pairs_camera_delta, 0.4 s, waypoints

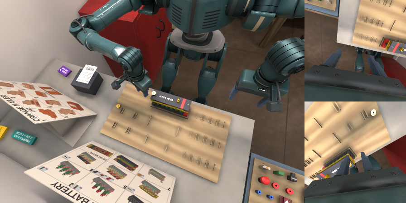R -44 -45 660, 12 43 89, -71 -59 38, 34. L 319 -6 508, 11 43 89, -92 -30 26, 80. Base. Camera 701, -11 -43 -89

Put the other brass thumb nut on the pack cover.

R: position x=-68 y=+17 z=+23 rotation rx=-4.8 ry=-17.4 rz=-35.2 | L: position x=+0 y=+0 z=+0 rotation rx=+0.1 ry=+0.0 rz=+0.0 | base forward=+0 left=+0 turn_left=+0.0
